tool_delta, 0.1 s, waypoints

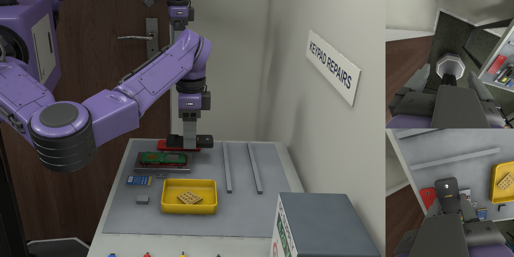R 1 420 797, 1 100 0, -2 0 -100, 47. L -40 286 1123, 0 100 0, 14 0 -99, 94. Camera 481, 1 44 90, 100 -2 0

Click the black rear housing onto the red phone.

R440523519500499501489 L499501500500500500500
